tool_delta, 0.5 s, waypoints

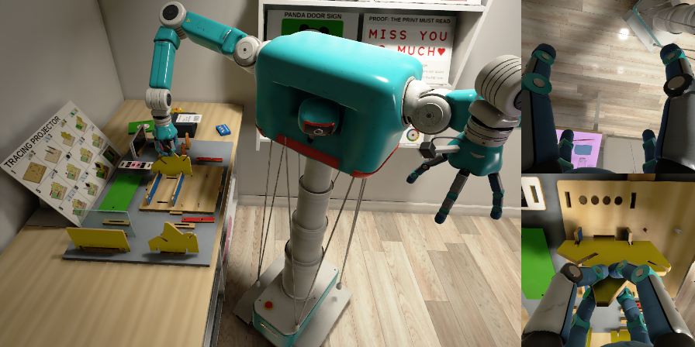R -325 706 974, 0 100 -2, 69 -2 -73, 5, tips 0 -8 122, 9 0 122, 0 10 122, -10 0 122. L 361 398 433, 0 100 0, -78 0 62, 126, tips 0 73 123, 73 0 123, 0 -73 123, -73 0 123. Base. Camera 862, 1 63 77, 100 -2 0

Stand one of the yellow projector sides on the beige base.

R500500514500500500495t500520486i469500474m500470476r532500475 L500500500
